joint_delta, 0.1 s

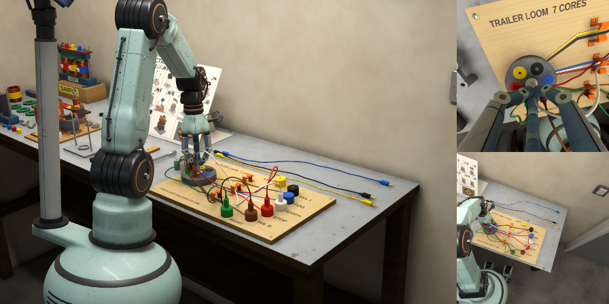R joints -14 7 120 -7 49 158, 344 71 77, -8 -7 -99, -76 -64 10, 2, tips 0 -7 147, 8 5 147, -8 5 147. Torso joints 241. Base. Camera -943 -977 782, 75 54 -38, 57 -82 -5

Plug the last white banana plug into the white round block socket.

R501496500502503497498t500496498i501500497m499500497 B500500500
